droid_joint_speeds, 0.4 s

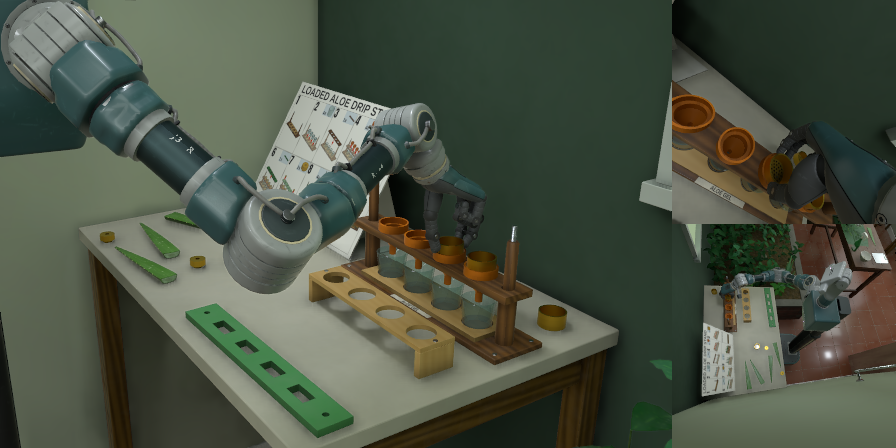R joints 38 41 -36 96 35 -72 25, 618 -220 129, 1 -6 -100, 99 10 1, 38, tips 16 17 125, 24 70 125, 7 71 126, -10 43 56, -22 42 51. Torso joints 770. Base. Camera -91 -1174 595, 43 83 -35, 89 -46 1

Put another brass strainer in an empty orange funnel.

[0.00, 0.00, 0.00, 0.01, 0.00, 0.00, 0.00, 0.57, -0.002, -0.037, 0.005, 0.001, 0.014, 0.003, 0.000, 0.021, 0.005, 0.000, 0.000, 0.000, 0.000, 0.000, 0.000, 0.000, 0.000, 0.000, 0.000]
